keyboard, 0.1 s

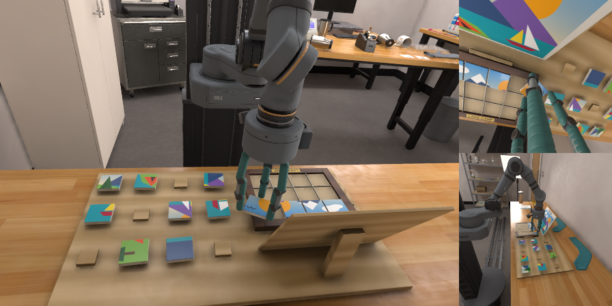R 94 412 426, -1 100 0, -34 0 -94, 59. Base. Camera 483, 5 56 83, 100 -8 0

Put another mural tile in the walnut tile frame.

> d9 f3 w5 q6 x11
